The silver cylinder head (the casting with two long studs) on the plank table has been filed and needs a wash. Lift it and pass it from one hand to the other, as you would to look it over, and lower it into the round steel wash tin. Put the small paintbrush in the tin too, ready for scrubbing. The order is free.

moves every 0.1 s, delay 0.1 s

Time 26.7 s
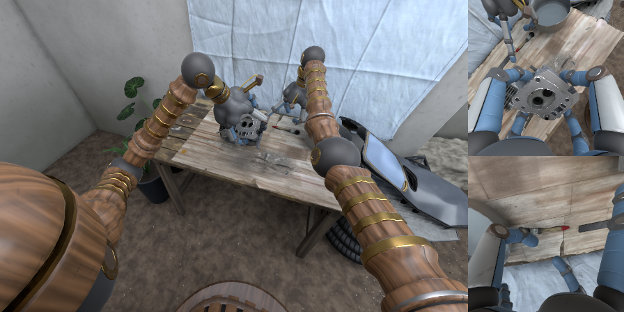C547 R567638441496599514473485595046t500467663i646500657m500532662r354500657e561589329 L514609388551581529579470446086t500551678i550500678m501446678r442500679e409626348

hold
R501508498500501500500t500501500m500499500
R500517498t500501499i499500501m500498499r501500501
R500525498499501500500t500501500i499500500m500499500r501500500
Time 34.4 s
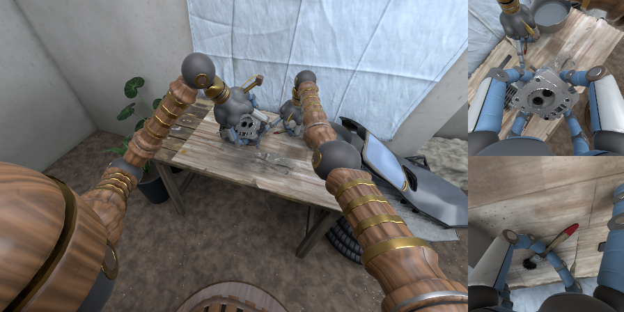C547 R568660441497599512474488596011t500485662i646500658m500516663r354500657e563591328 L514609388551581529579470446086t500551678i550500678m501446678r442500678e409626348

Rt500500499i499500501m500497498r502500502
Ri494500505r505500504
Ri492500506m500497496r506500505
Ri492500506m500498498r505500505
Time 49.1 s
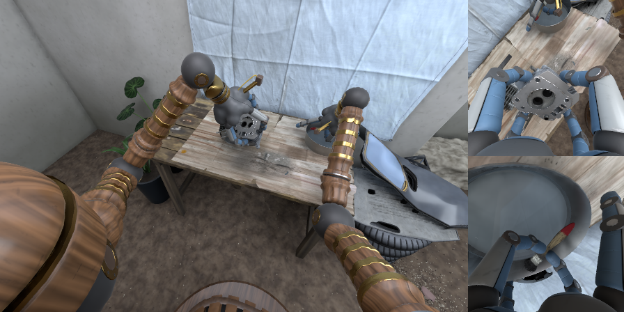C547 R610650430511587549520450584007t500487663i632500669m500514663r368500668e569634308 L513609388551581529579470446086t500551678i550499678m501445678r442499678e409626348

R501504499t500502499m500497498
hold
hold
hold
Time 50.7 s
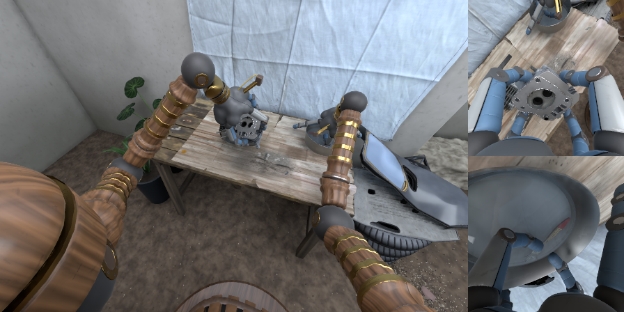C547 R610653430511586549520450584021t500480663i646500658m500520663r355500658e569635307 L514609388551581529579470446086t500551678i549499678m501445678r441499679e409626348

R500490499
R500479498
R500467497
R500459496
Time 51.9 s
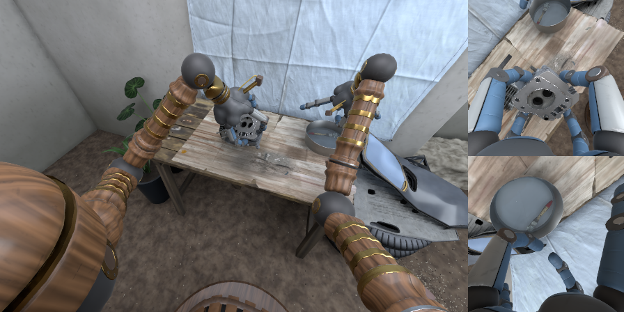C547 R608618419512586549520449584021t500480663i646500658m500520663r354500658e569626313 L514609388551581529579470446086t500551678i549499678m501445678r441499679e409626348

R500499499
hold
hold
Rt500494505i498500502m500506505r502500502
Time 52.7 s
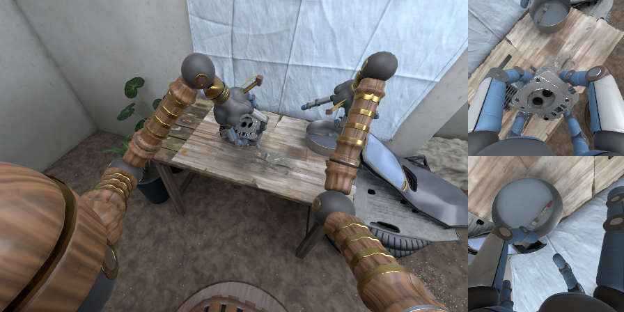C547 R607618419511586549520450584097t500440682i630500669m500557682r370500669e569626314 L514609388551581529579470446086t500551678i549499678m501445678r441499679e409626348

Rt500463495m500540495
hold
hold
R500496495501498502500t500501500i498500500m500501499r502500500
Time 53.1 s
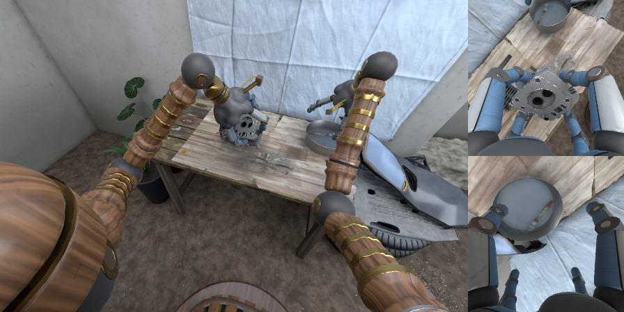C547 R607618419511586549520450584195t500392679i611500679m500607680r389500678e569626314 L514609388551581529579470446086t500551678i549499678m501445678r441499679e409626348

R501493492502495504500t500512500i492500500m500493500r507500500 L501496499
R502491489503493507500t500514500i488500500m500488500r512500500 L506492499500502497500e495495502
R501489486504491509500i489500500m500489500r512500500 L512488499499504494500e492492503
R501486484504489511500t500506500i489500500m500489500r511500500 L518484500499506490500e498497501
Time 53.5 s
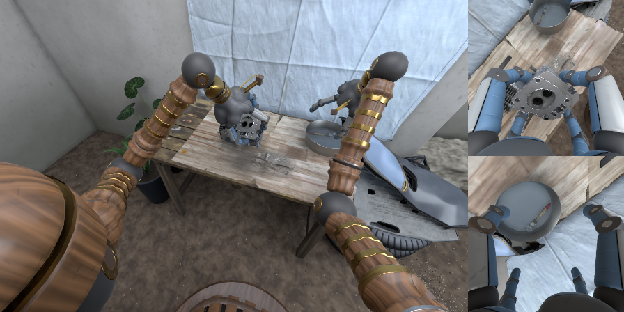C547 R607616417503585552518449584182t500401679i603500679m500602679r397500679e570626313 L515608388552580528577469445086t500550678i549499678m501445678r441499679e409625348

R502485484504488511500t500504500i489500500m500489500r511500500e513496501 L523481501499507488500e506505499
R503484489505491508500t500504500i489500500m500489500r512500500e532502494 L520484501499506489500e509508499
R502489491504493506500t500505500i489500500m500489500r512500500e551508485 L515488500499504491500e507508498
R500497490501494506500t500507500i489500500m500489500r512500500e545507484 L512489500499504493500e507507498
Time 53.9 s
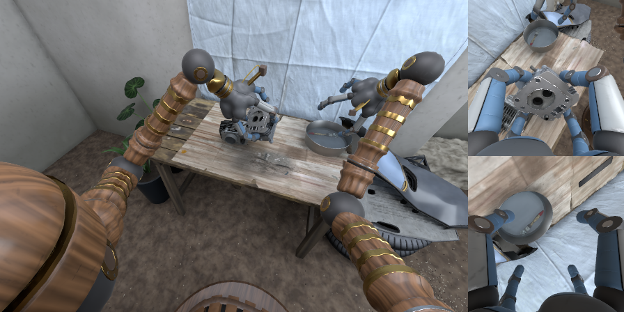C547 R607609412483581557512444582161t500408679i589500679m500589679r411500679e577627312 L524602389566572520566456439086t500550678i549499678m501445678r441499678e410626348

R500498490501494506500t500508500i489500500m500489500r512500500e523503491 L512490500499504493500e507506498
R500494491502493507500t500508500i489500500m500490500r510500500e512500496 L513490500499504492500e510510497
R500490489504491509500t500508500i496500500m500496500r505500500e519500494 L519488501499506489500e519517496
R501487485505489511500t500509500i496500500m500496500r503500500e527500490 L526486501498508485500e523519494
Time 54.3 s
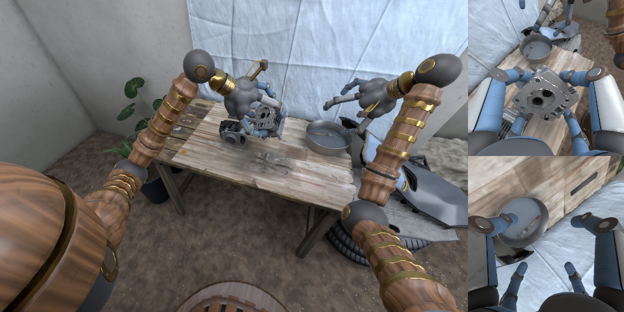C547 R606607407469577557508443582138t500418679i575500679m500575679r426500679e592629306 L531598389577563513555446436086t500550678i549499678m501445678r441498678e416631347

R502486483505487512500t500509500e528499489 L528487502498509484500e521518493
R501485483505487512500t500504500i488500499m500488499r512500499e525498490 L527489502498509483500e519517492
R500485483505487512500t500499500i498500500m500499500r501500500e522498491 L526491502498509483500e519517491
R500485484505487512500t500501500i499500500m500499500r501500500e520497492 L525493502498509483500e521516492
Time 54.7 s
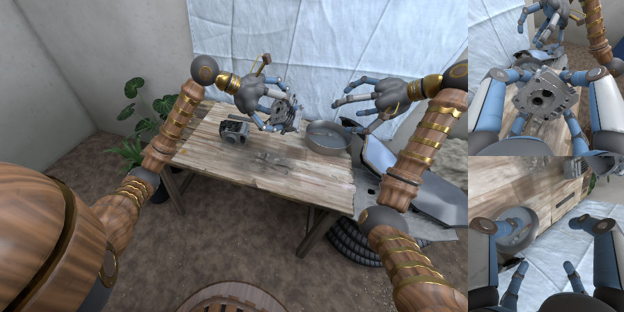C547 R605600400447565554504438578123t500426679i569500679m500569679r432500679e602629302 L544593390591542499531433433086t500550678i549498678m501445678r441498678e425638344

R501486484505487513500t500502500i505500500m500505500r495500500e518497493 L525494502498509483500e522515492
R501486484505487513500r497500500e517497493 L525494502498509483500e523513493
R500485484505487512500e516496493 L526494501497509483500e525510494
R499485484505487512500e514495494 L526494502497509483500e526508495
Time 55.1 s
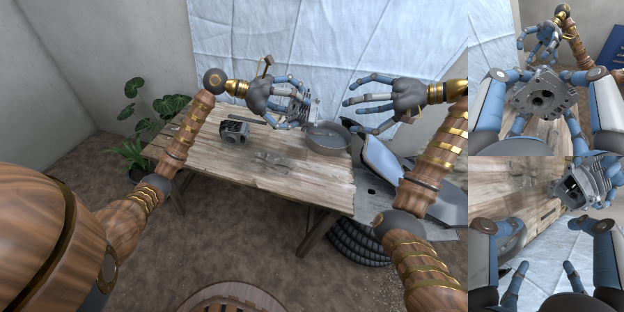C547 R604594393427550546501432574125t500427679i572500679m500572679r429500679e610627298 L556590391597518484503426433086t500550678i549498678m501444678r441498678e435643341

R499486484505487512500e513496495 L526494502498508483500e528506497
R499487484505487511500e512496495 L525494502498508484500e528504499
R500488486505489510500e511496496 L523495501498508485500e527501500
R499489488504491509500e508496497 L520495501498507487500
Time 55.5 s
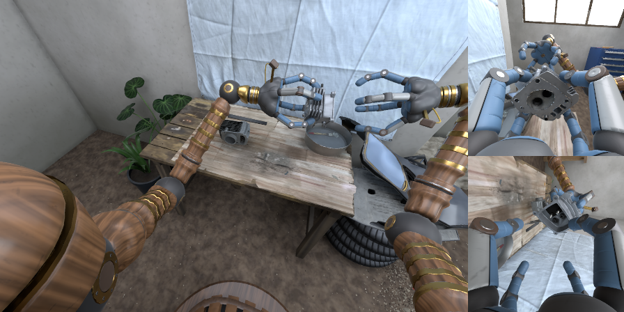C547 R603587386412533534499427568125t500427679i572500679m500572679r428500679e615626296 L567588391595494470476426438086t500550678i549498678m501444678r441498678e446644341

R499491491503493507500e506496498 L515495500498504490500
R498494494502495504500e504496500 L509496499499502493500
L503497499
R499498498 L500497499500500499500
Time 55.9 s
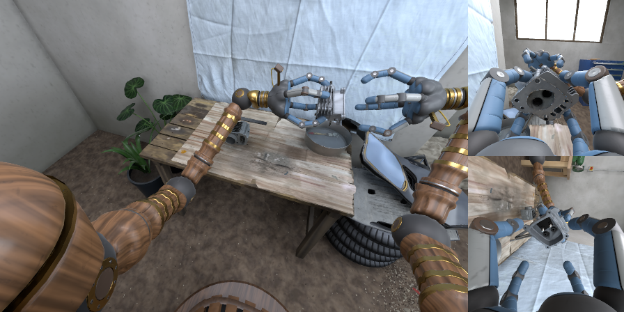C547 R603584383407524527499424565125t500427679i572500679m500572679r428500679e616625295 L573587391591481464462428441086t500550678i549498678m501444678r441498678e452644341

hold
hold
hold
hold
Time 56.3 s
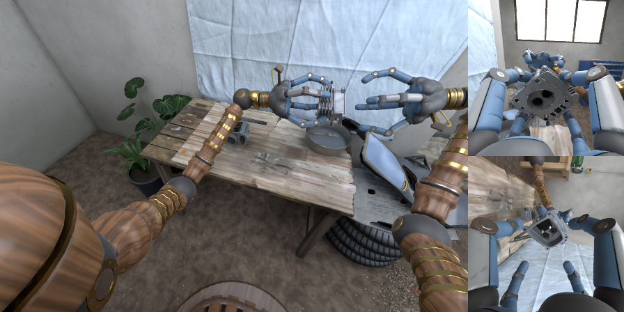C547 R603584383407524527499424565125t500427679i572500679m500572679r428500679e616625295 L573587391591481464462428441086t500550678i549498678m501444678r441498678e452644341

R498499500 L498497499
R497498500
hold
L499498498500501499500
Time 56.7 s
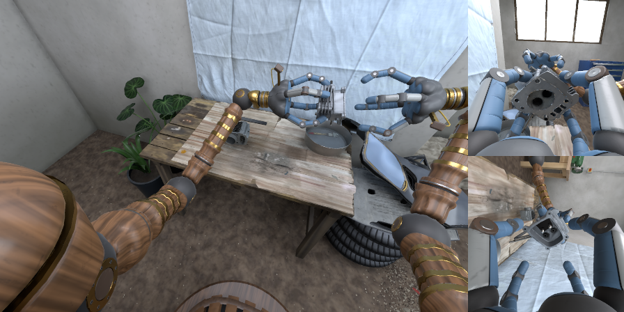C547 R603584383407524527499424565125t500427679i572500679m500572679r428500679e616625295 L573586391592481464462428441086t500550678i549498678m501444678r441498678e452644341

hold
L499497499
R494499501500499500500e502498500
R486500505500497499500e505495500
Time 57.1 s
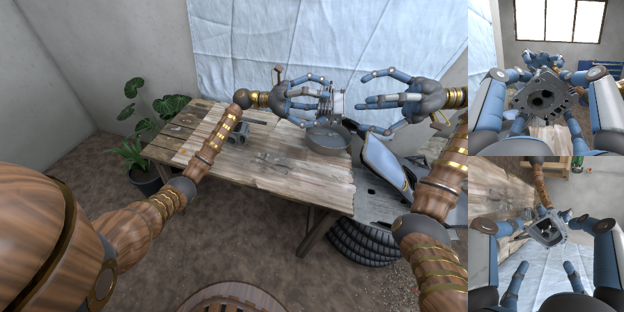C547 R603584383407524527499424565125t500427679i572500679m500572679r428500679e616625295 L573586391591481464462428442086t500550678i549498678m501444678r441498678e452644341

R480501507499497498500e506494500
R478502508499497498500e505495500 Lt499482494i479501493m488540484
R478503506500498498500e504499498
R479504504e504503495
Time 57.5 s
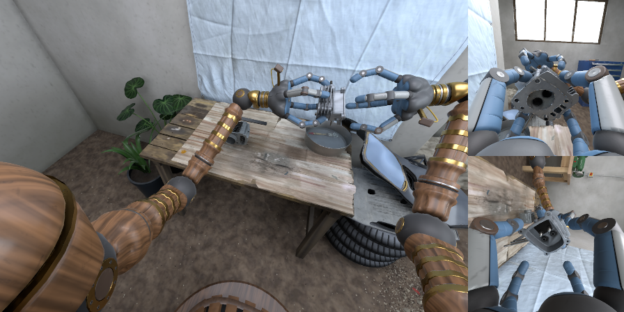C547 R594585387406527522494425566125t500427679i572500679m500572679r428500679e619624294 L573587391591481464462428442086t500550678i549498678m501444678r441498678e452644341

R481504503e505503494
R484504503e505502494
R490502501e504501496
R495500499e502500499
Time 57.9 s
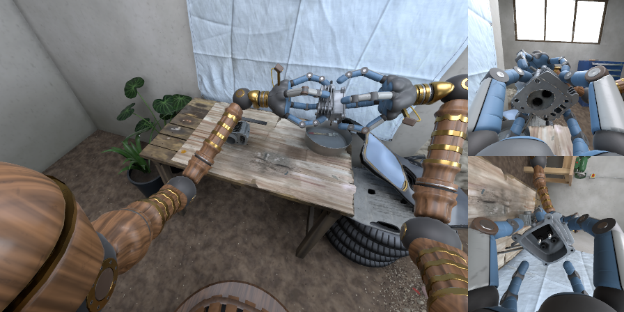C547 R587588388406528522493425566125t500428679i572500679m500572679r428500679e621625292 L573586391591481464462428442086t500549678i549498678m501444678r441498678e452644341

hold
hold
Rt500503500i497500500m500497500r503500500
R499499499t500509500i491500500m500491500r509500500
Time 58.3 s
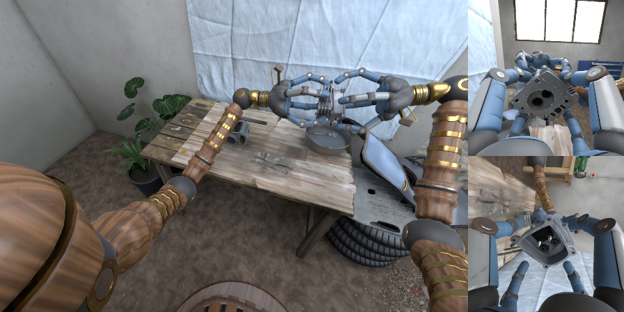C547 R586587388406527522494425566125t500428679i572500679m500572679r428500679e621625291 L573586391591481464462428442086t500549678i549498678m501444678r441498678e452644341

Rt500512500i488500500m500488500r512500500
Rt500512500i488500500m500488500r512500500
Rt500512500i488500500m500488500r512500500
Rt500512500i488500500m500488500r512500500
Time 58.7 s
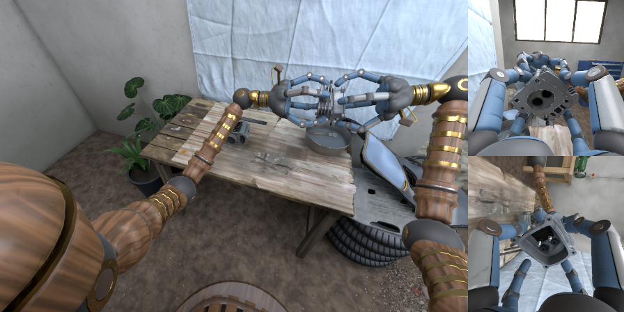C547 R586587388406527522494425566100t500440679i561500679m500561679r440500679e621625291 L573586391591481464462428442086t500549678i549498678m501444678r441498678e452644341

Rt500501500i488500500m500488500r512500500
Rt500498499i488500500m500492500r512500500
Ri488500500m500500499r512500500
Rt500504499i499500500m500497499r501500500
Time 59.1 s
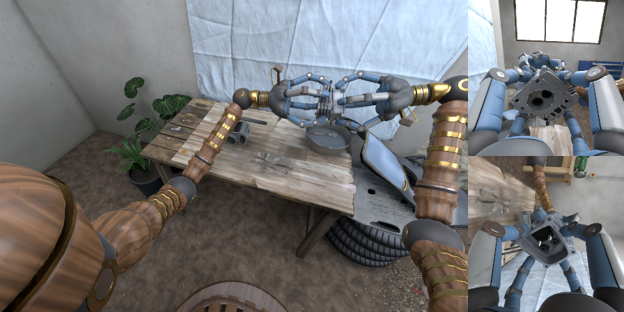C547 R586587388406527522494425566094t500441679i549500679m499554680r454500679e621625291 L572586391591481464462428442086t500549678i549498678m501444678r441498678e452644341

Rt500516497i486500495m501482495r512500495
Rt500525493i473500488m501467489r524500488
Rt500530490i463500483m501457483r532500484
Ri465500483m501457482r528500486
